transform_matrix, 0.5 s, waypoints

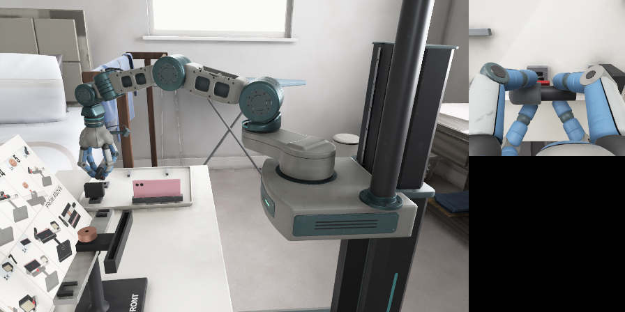R 673 -299 71, 1 0 -100, 67 74 0, 36, tips 0 -30 157, 24 0 156, 0 25 156, -32 0 157. Base. Camera 324 803 533, -9 -93 -35, -100 9 2
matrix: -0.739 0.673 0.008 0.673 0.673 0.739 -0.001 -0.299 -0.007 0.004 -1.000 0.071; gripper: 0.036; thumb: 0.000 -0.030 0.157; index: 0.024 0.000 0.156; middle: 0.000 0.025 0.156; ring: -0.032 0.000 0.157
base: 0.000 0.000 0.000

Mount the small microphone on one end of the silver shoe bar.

matrix: -0.559 0.829 -0.003 0.629 0.829 0.559 -0.001 -0.138 0.001 -0.004 -1.000 0.153; gripper: 0.022; thumb: 0.000 -0.020 0.153; index: 0.009 0.000 0.149; middle: 0.000 0.008 0.149; ring: -0.016 0.000 0.150
